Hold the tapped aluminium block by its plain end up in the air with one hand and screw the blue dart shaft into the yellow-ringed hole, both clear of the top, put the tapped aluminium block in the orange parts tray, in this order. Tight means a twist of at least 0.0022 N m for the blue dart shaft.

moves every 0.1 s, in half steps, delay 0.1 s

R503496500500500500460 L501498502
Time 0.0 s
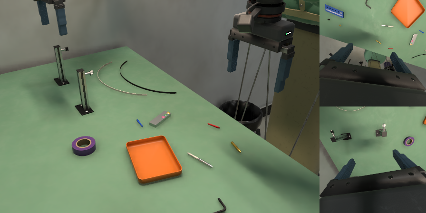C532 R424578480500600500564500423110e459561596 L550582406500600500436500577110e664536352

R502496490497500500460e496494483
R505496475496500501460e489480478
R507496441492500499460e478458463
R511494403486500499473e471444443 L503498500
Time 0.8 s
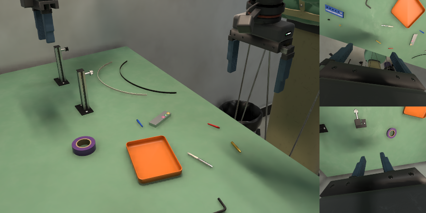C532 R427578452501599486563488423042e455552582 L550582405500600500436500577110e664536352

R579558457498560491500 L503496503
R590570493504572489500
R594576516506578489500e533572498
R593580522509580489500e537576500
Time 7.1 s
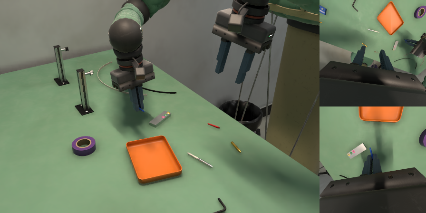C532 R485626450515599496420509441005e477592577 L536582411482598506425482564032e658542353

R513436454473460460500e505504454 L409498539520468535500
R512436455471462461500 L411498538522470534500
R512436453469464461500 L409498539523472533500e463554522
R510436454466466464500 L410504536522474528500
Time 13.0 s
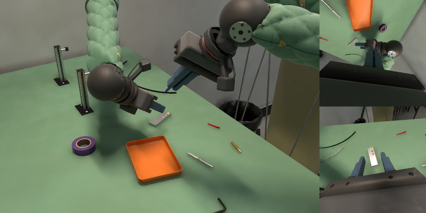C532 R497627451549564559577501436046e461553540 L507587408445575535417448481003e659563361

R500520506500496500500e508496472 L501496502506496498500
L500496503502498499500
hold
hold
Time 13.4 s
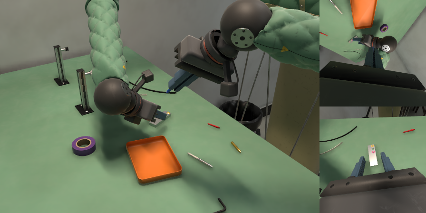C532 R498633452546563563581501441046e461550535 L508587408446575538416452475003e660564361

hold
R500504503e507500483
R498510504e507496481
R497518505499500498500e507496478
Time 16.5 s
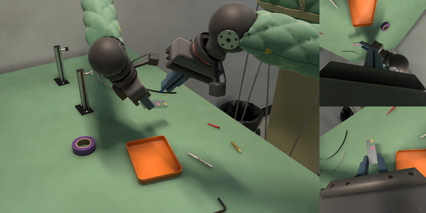C532 R492619446538584539541523412024e453529543 L503590414446575538416452475003e654567363

R475450471486566536500 L486512520e474508507
R475448471485568532500 L486514520
R476448473484568527500 L486510517
R478450474483564523500 L489512518
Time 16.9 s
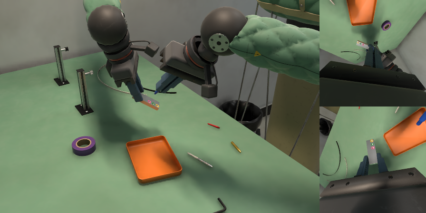C532 R486610439527595516491519402024e450520550 L500593417446575538416452475003e651568364

R482448473482560519500 L489510515
R490452477485548513500e496474511 L492510512
R499458480488536508500 L492508509
R505466485493520504500 L495506507
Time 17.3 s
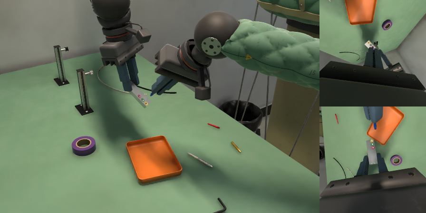C532 R482600434516599496450504413024e449513557 L498596420446575538416452475003e648570365

R506480492497508503500
R506490498 L500500503
R504494502 L500498503
hold
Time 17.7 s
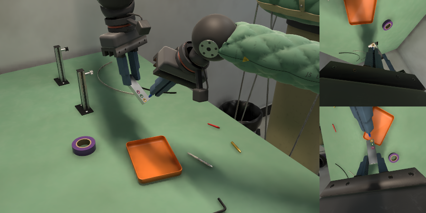C532 R483596431513599491442500419024e449510557 L497597420446575538416452475003e647571365

hold
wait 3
R503498500
hold
hold
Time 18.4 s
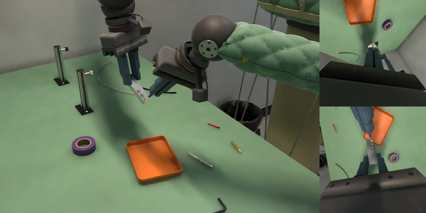C532 R483596431513599491442500418024e449510556 L497597420446575538416452475003e647571365

hold
L498500504
L497502505
L495506507
L494506508
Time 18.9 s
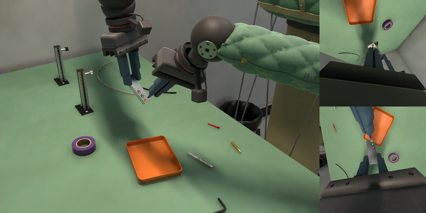C532 R483596431513599491442500418024e449510556 L496598421446575538416452475003e647572366

L494508508
L495506507
L495504504
L498502504
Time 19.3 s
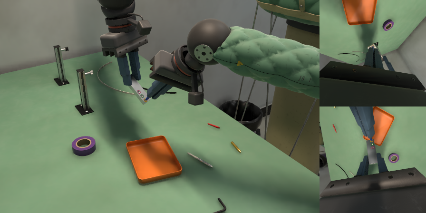C532 R483596431513599491442500418024e449510556 L495600422446575538416452475003e646573367

L498500504
L498500504
L498500504
R503496503
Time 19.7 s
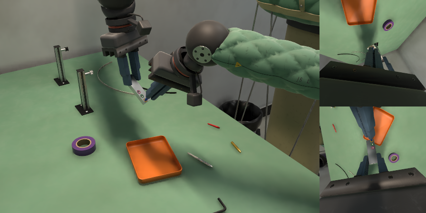C532 R483596431513599491442500418024e449510556 L494601422446575538416452475003e645573367

hold
L500498503
hold
L500498503
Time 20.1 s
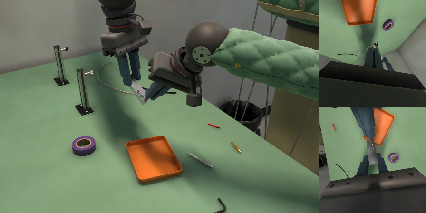C532 R483596432513599491442500418024e449510556 L494601422446575538416452475003e645574367

L500498503495506504500
L500498503476534518500
L500498503454564532500
L501498502439584543500e487470488
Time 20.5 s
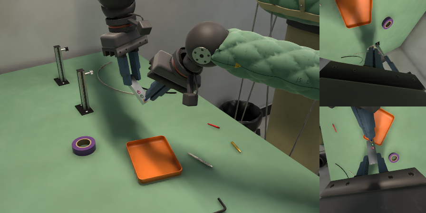C532 R483596432513599491442500418024e449510556 L494601422446575539418444493003e645573367

L501498502437588544500
L501496502439584543500
L501498504437584544500
L500498503437586547500e488476489
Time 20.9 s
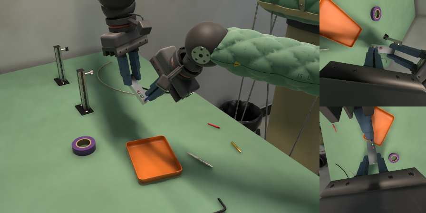C532 R483596432513599491442500418024e449510556 L494601422446575538455436563003e644567364

L500498503440586544500
L501496502439584543500
L500496503437584544500
L500496503437586544500
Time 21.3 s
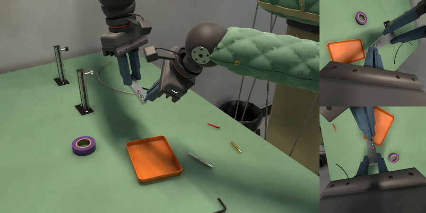C532 R483596431513599491442500418024e449510556 L494601422446575538521468592003e644562361

L500498503437586544500e485478492
L500498503439586545500
L501498502439586545500
L500496503437586544500
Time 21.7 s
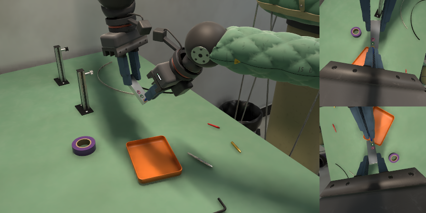C532 R483596432513599491442500418024e449510557 L494601422446575539574520564003e643557359

L500496503437584544500e485478495
L500498503437586544500
L500498503439584545500
L501498504437586544500
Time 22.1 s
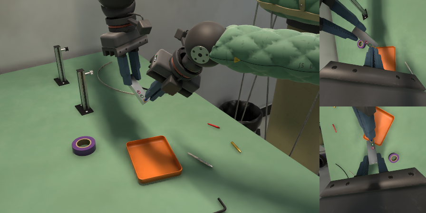C532 R483596431513599491442500418024e449510556 L494601422446575539580560496003e642552358

L500496503437586544500
R501496502 L500496503437586544500e483482496
L500498503439586545500
L500496503439586545500
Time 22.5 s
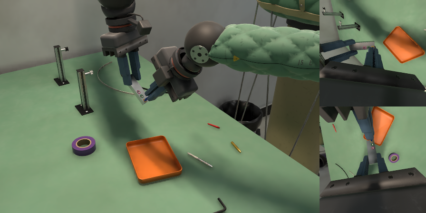C532 R483596431513599491442500418024e449510556 L494601422446575538536562430003e641548356

L503496503443580541500
L504494502463552527500
L506492500485520510500
hold
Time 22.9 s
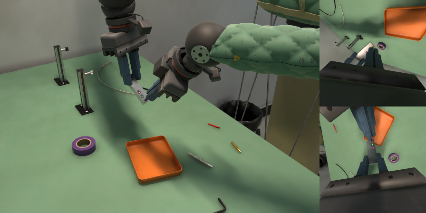C532 R484596431514599491442500418024e449510556 L494601422446575539486537408003e641545355

hold
hold
L501496502500500500510
hold
hold
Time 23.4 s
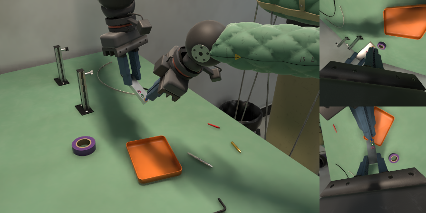C532 R484596431514599491442500418024e448510557 L494600422446575539485537408003e641545355

hold
hold
hold
L501498504513480491500e489502502
L500498503537446473500
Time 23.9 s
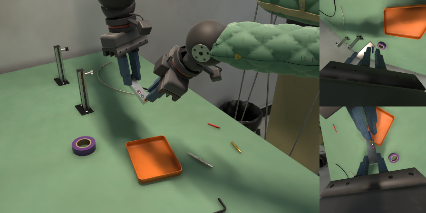C532 R484596431513599491442500418024e449510556 L494600422446575539485537408013e641545355

L501496502557422459500
L503498503564414455500
L501498504564412455500
L501498504563410453500
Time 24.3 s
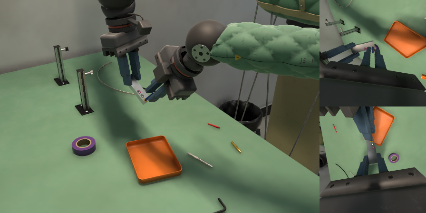C532 R483596431513599491442500418024e449510556 L494600422446575539537562431013e642547356

L500496503563410453500e491518508
L500498503564410455500
L500498503564410455500
L503498503566410453500
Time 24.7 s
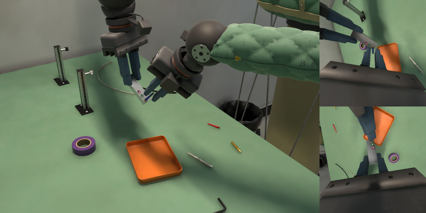C532 R483596431513599491442500418024e449510556 L494600422446575539581559500013e643551357

L503498503564410452500
L500496503566410453500e491524511
L500498503564412455500
L500498503561412455500
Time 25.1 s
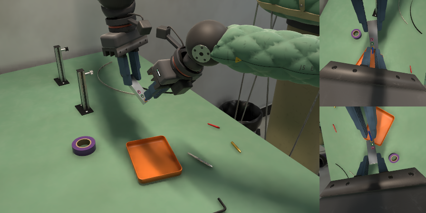C532 R484596431513599491442500418024e449510556 L494600422446575539570514570013e643556359

L501498504563410453500
L500498503564410455500
L501498502564410455500e495526512
L501498502566410453500
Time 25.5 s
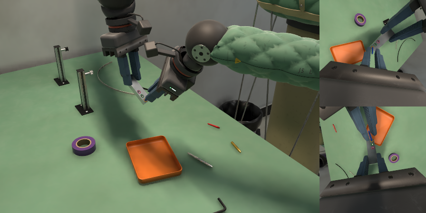C532 R483596431513599491442500418024e449510556 L494600422446575538512462592013e644561361

L501496502564410455500
L501500504564410455500
L500498503566410453500e492530515
L500496503564412455500
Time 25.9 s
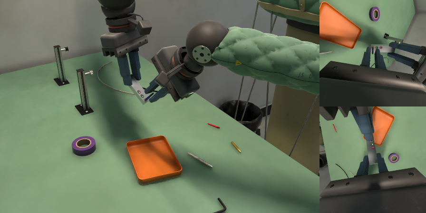C532 R484596431513599491442500418024e449510556 L494601422446575538445434552013e645567364

L501496502563412456500
L503498503552426462487
L503498503530460479500
hold
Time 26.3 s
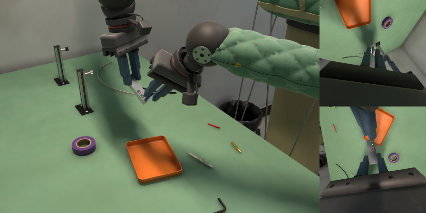C532 R483596431513599491442500418024e449510556 L494601422446575538416449482012e645572366

hold
L500498503487516509500
L500498503464550526500e488482492
L500498503443576539500
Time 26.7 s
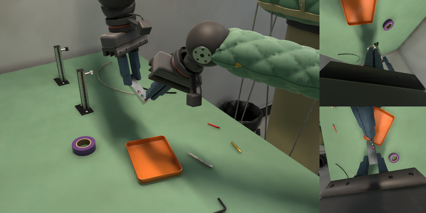C532 R483596432513599491442500418024e449510556 L494601422446575538416450479003e645572366

L501496502436588545500
L501496502436590545500
L501496502436590545500e488474489
L500498503436588545500
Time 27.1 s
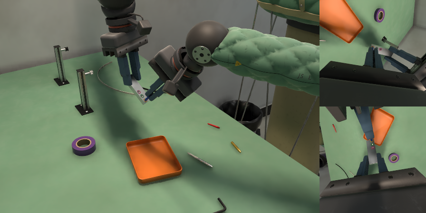C532 R483596431513599491442500418024e449510556 L494601422446575539442434548003e645567364

L500498503436588545500
L500498503436588545500
L501496502434590547500e486476491
L501496502437588547500
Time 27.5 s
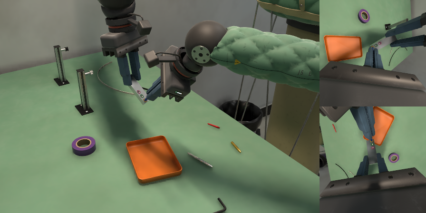C532 R483596431513599491442500418024e449510556 L494601422446575538508459591003e644561361

L501496502436590548500
L500496503434588547500
L500496503434590547500e483476493
L500498503436590545500
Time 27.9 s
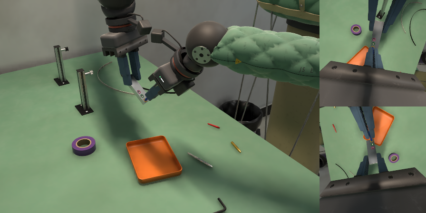C532 R483596431513599491442500418024e449510556 L494601422446575538568512572003e643557359

L500498503436588545500
L501498504434590547500
L500496503434590547500e485480495
L501496504437588547500
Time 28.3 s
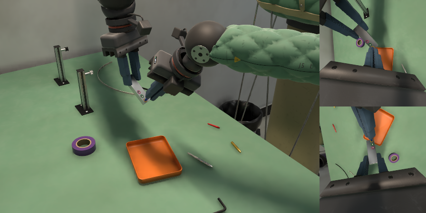C532 R483596431513599491442500418024e449510556 L494601422446575538582556505003e642552357

L501496502437590547500
L503498503434590547500
L500498503434588547500e486482496
L500498503434590547500
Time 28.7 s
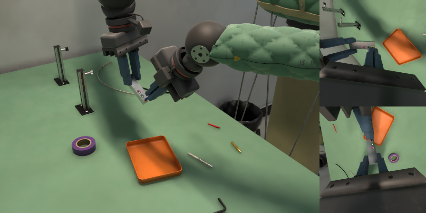C532 R483596431513599491442500418024e449510556 L494601422446575539542563435003e642547356

L500496503446576539500
L503496503467546523500
hold
hold
